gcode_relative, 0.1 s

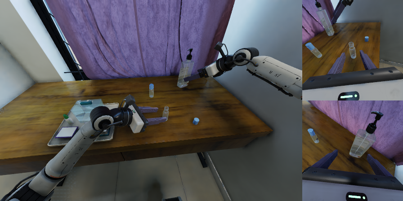R 692 -327 140, 70 31 -65, 50 -86 13, 121. L 464 -82 64, 37 -80 -47, -91 -42 0, 60. Base. Head -6 42. Camera 153 -9 440, 74 -8 -67, -10 -99 0

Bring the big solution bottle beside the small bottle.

T1 G91 G1 X13.8 Y-3.2 Z4.3 A3.4 B-1.6 C-2.4 S120.7
